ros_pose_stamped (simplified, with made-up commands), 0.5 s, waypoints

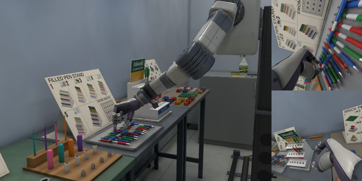R 390 -250 1072, 5 82 -57, 99 -11 -8, 30, tips 15 24 124, 24 69 126, 7 69 125, -10 40 66, -22 39 60. L 457 420 871, 6 64 -77, -100 9 0, 6, tips 15 -32 124, 15 -62 125, 6 -43 74, -10 -41 66, -21 -39 60. Base. Camera -65 1373 1221, 41 -89 -17, -91 -42 -1
right_pose: {position: {x: 0.3895, y: -0.2497, z: 1.0720}, orientation: {x: -0.671, y: -0.577, z: -0.323, w: 0.335}}
right_gripper: {position: 0.0303}
right_thumb: {thumb_x: 0.0151, thumb_y: 0.0240, thumb_z: 0.1239}
right_index: {index_x: 0.0236, index_y: 0.0693, index_z: 0.1255}
right_middle: {middle_x: 0.0066, middle_y: 0.0693, middle_z: 0.1251}
right_ring: {ring_x: -0.0101, ring_y: 0.0402, ring_z: 0.0662}
right_little: {little_x: -0.0216, little_y: 0.0387, little_z: 0.0599}
left_pose: {position: {x: 0.4567, y: 0.4195, z: 0.8705}, orientation: {x: -0.636, y: 0.693, z: 0.229, w: 0.251}}
left_gripper: {position: 0.0063}
left_thumb: {thumb_x: 0.0151, thumb_y: -0.0316, thumb_z: 0.1243}
left_index: {index_x: 0.0153, index_y: -0.0625, index_z: 0.1253}
left_middle: {middle_x: 0.0059, middle_y: -0.0432, middle_z: 0.0742}
left_ring: {ring_x: -0.0097, ring_y: -0.0406, ring_z: 0.0657}
left_little: {little_x: -0.0213, little_y: -0.0392, little_z: 0.0597}
base: {forward: 0.0000, left: 0.0000, turn_left: 0.000}

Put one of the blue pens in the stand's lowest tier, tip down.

right_pose: {position: {x: 0.3897, y: -0.2494, z: 1.0716}, orientation: {x: -0.671, y: -0.576, z: -0.323, w: 0.335}}
right_gripper: {position: 0.0310}
right_thumb: {thumb_x: 0.0151, thumb_y: 0.0232, thumb_z: 0.1248}
right_middle: {middle_x: 0.0066, middle_y: 0.0693, middle_z: 0.1250}
right_ring: {ring_x: -0.0102, ring_y: 0.0403, ring_z: 0.0659}
right_little: {little_x: -0.0214, little_y: 0.0386, little_z: 0.0599}
left_pose: {position: {x: 0.4541, y: 0.4056, z: 0.8491}, orientation: {x: -0.630, y: 0.698, z: 0.227, w: 0.253}}
left_gripper: {position: 0.0000}
left_thumb: {thumb_x: 0.0151, thumb_y: -0.0366, thumb_z: 0.1243}
left_index: {index_x: 0.0163, index_y: -0.0575, index_z: 0.1253}
left_middle: {middle_x: 0.0067, middle_y: -0.0434, middle_z: 0.0737}
left_ring: {ring_x: -0.0097, ring_y: -0.0406, ring_z: 0.0656}
left_little: {little_x: -0.0211, little_y: -0.0392, little_z: 0.0598}
base: {forward: 0.0000, left: -0.0007, turn_left: 0.000}
